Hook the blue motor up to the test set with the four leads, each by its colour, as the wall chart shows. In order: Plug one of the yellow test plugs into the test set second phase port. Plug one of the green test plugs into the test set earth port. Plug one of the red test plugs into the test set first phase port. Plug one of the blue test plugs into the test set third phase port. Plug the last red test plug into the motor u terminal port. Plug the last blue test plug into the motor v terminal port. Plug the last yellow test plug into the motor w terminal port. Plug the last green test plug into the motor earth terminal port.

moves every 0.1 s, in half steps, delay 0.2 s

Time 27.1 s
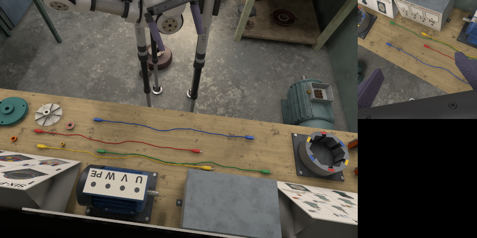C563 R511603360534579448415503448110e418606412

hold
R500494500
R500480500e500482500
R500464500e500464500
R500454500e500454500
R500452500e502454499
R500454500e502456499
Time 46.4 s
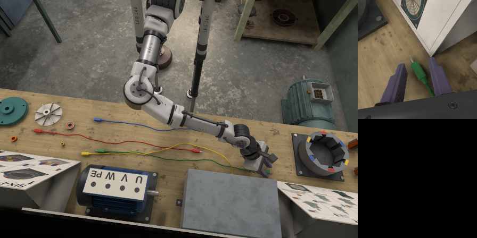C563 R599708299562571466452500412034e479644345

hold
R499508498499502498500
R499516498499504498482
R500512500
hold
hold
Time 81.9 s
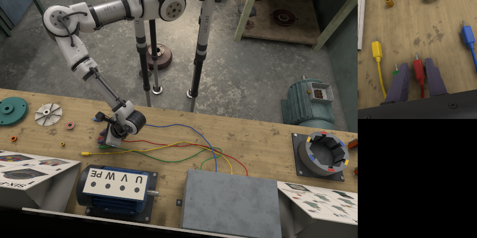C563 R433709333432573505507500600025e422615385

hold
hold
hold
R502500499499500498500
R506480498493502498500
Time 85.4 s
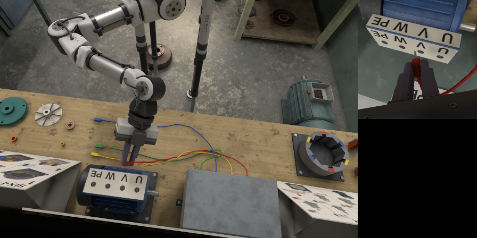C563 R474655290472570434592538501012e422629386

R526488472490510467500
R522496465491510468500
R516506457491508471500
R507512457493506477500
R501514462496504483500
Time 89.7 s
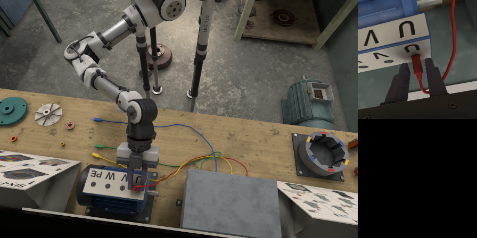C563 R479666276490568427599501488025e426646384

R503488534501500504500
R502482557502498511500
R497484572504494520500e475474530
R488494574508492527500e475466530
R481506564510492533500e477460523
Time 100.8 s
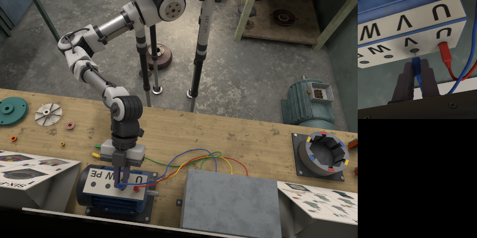C563 R468664277488569429599501483012e422642389

hold
hold
R499514498
R500522500
R500524500500500500500
R500528500
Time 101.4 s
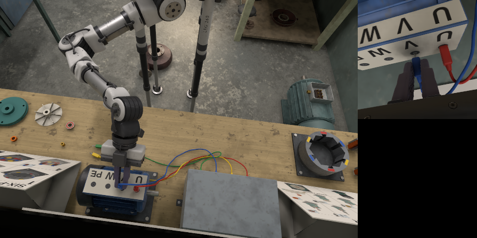C563 R468665277488569428599501484012e422643390

R500528497507500499500
R500520497511500498500
R499520496511500498500e504488489
R500518497
R499508498504500499500
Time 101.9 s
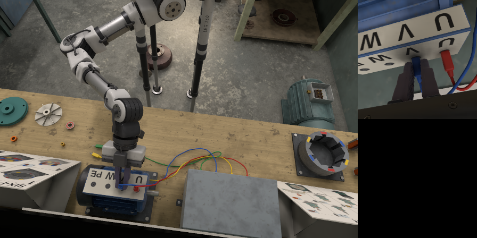C563 R468666277488569429599500484012e422643390

R500498500498500501500
R500496500
hold
hold
R500496500497500500513
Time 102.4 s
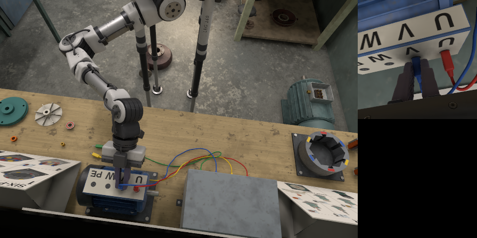C563 R468666277488569429599501484012e422643390

hold
hold
hold
hold
hold
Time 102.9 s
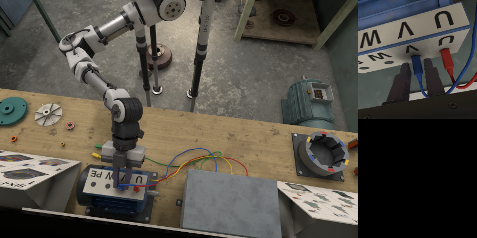C563 R468666277488569428599500484025e422643390

R503496513501500502500
R505484536501498504500
R504470550502494511500e483470520
R499462551504490523500
R495460536505484530500
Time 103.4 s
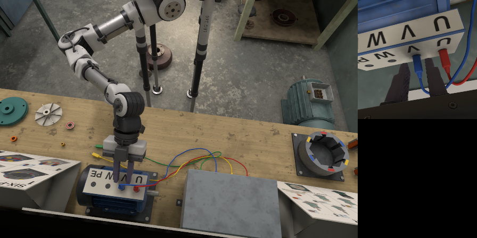C563 R469662284486569429599505486025e420640393

R489464518508482533500
R484470506510484533500
R484474503510484533500
R486476505510482533500
R484480506510482533500e502444499
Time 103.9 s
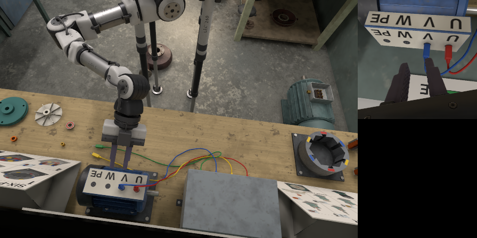C563 R466653289477568431594534502025e418626394

R485484508512482532500e501444502
R484486509512484532500e504452499
R485490510515484532500e504456499
R485494510515482532500e506458500
R486498512516482531500e505458503
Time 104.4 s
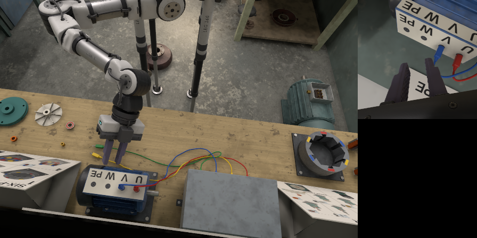C563 R462648291467568434577560522025e418612394

R485500513516484531500
R486502515518484530500
R486506515518484530500
R486512517519484531513
R487514519521484530500
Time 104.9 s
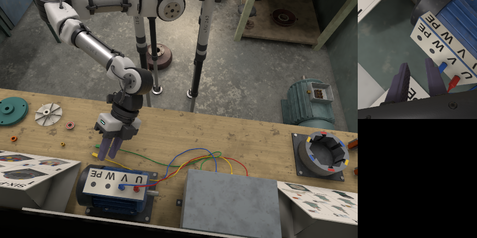C563 R458649295458567439552573544025e420603395

R487516519521484527500
R486520520521484527500e508470501
R486524520524484527500e508468501
R487526522524484527500e507484496
R487530525525484526500e497512497
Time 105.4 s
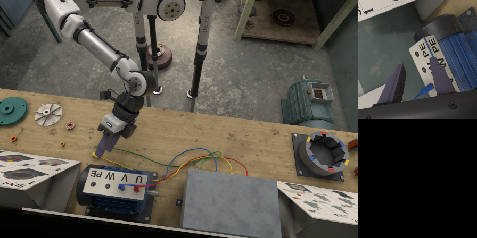C563 R454653300449566445524572565038e422595395

R488532526525484526500e496516495
R488536526525484523500e502502493
R488540526525484523500
R488544529528484523500
R488546529528484523500
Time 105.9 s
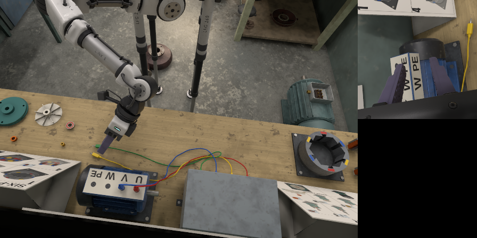C563 R451663307441565452497557582038e422596393

R488548529527484522500
R488552532528484520500
R489556533530484519500
R489558533530484519500e513502478
R488562529530486519500
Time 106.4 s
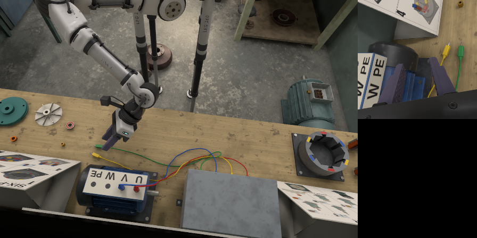C563 R448677316435565460474530592038e424596389

R486566520530486516500
R485564510526488512500
R486552502519490510500
R492534499512494505500
R497514500
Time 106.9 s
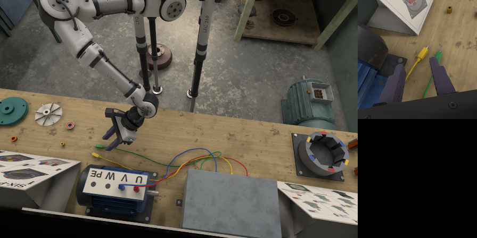C563 R444693320430564468460503592038e427601382

R498502501501500502500
hold
hold
R485510492500502497497
R468522485502502496497
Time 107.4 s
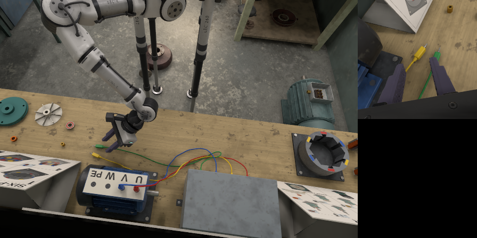C563 R443695320430564469459500591038e428602381

R457530482502502496500
R457534482502502496500
R464532483e494514502
R474528488499500498500
R482526492499500498500
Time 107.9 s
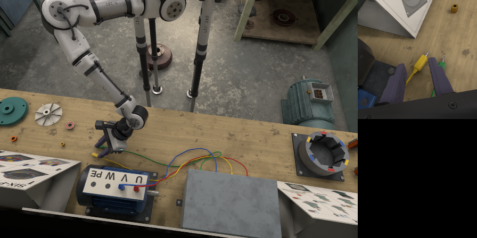C563 R433703316431567471461500592035e425606383

R485524495
R492516497
hold
hold
hold
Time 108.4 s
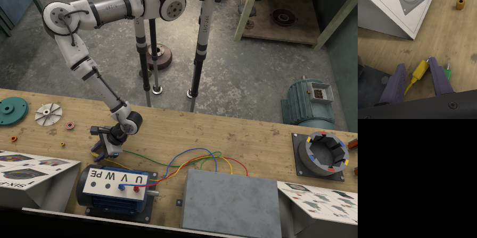C563 R430707314431567471461500592035e425609383

R500504500
R500508503500500500496
R500506506
R498504504500500500490
R498500504
R497500505500500500493
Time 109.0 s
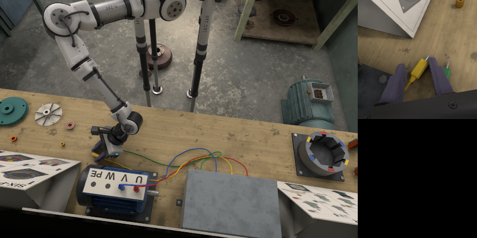C563 R430709315431567471461500592034e424610383

R497500505
R497500505
R498500504
hold
hold
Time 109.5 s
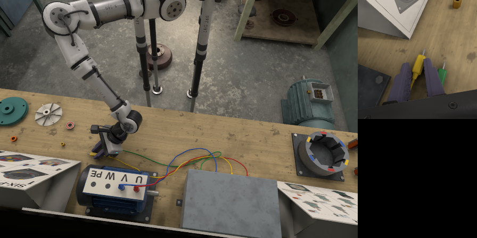C563 R429709316431567471461500592020e424610384

R500500500500500500506
hold
hold
hold
hold
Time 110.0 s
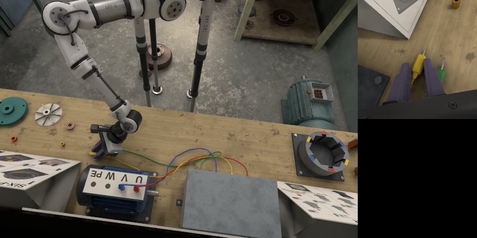C563 R429709317431567471461500592026e424610384

R494502500500506500500
R489502499500512500500
R487504498500514500500
R492506499500510500500
R496506498500506500500
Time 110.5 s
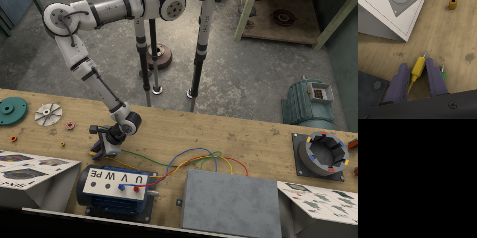C563 R428709316430567476468500595026e424611383

hold
hold
R500504500502500499489
hold
hold
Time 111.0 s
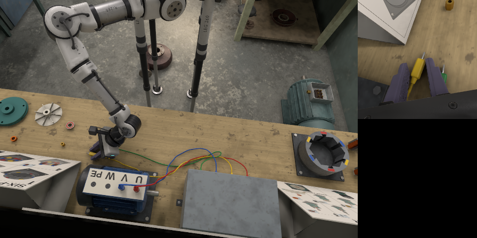C563 R427709316429567478471500596026e425612382

hold
hold
hold
R498504501500500500492
R498504501500500500492
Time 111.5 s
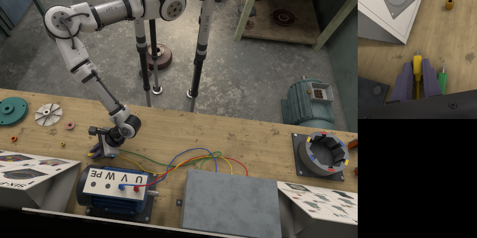C563 R427709316429567478470500596016e425612382

R500504500500500500494
R500504500500500500494
R500500500499500498494
R504480502493502495500
R511454501488506495500
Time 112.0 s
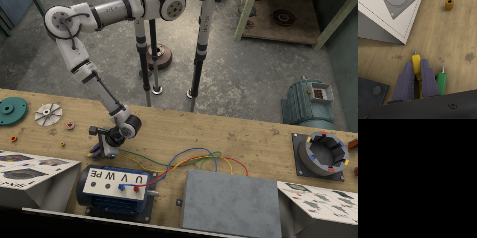C563 R427709316429567478471500596012e424612382

R517428501481510493500e493456525
R523416499474512488500e491448535
R520424493471514485500
R517438486471516485500
R515446481471516485500
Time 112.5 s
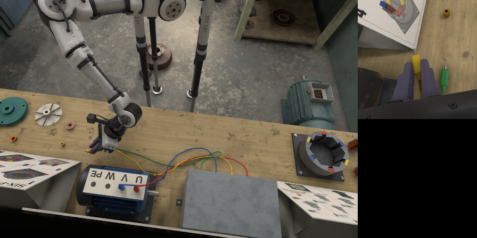C563 R432691316433568471481522596012e422602390

R515450481470516484500
R514454483471516482500
R515456481471516482500
R515458481473516481500
R515460481473516481500e493500517
